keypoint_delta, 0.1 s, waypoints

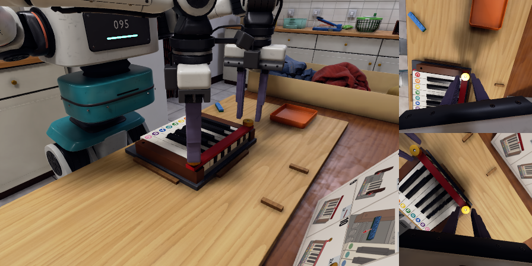R -12 247 404, 0 100 0, 7 0 -100, 34. L 123 246 571, 0 100 -1, 93 0 -37, 34. Base. Camera 1145, 0 46 89, 100 0 0

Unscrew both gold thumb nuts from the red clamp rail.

R499513500501500500502500500 L500514500500500500500500500 B501500500
